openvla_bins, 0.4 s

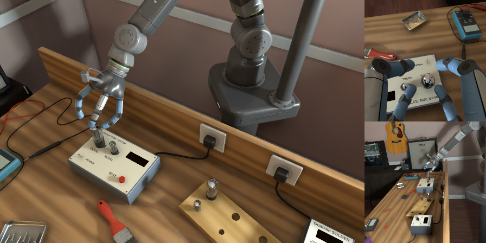R -257 -7 846, -47 87 17, -18 -28 94, 54, tips 0 -35 147, 35 0 146, 0 35 146, -34 0 147. Camera 794, -1 -68 -74

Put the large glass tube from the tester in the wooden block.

128 152 154 128 128 128 80 128 132 127 124 128 128 128 124 128 132 128 128
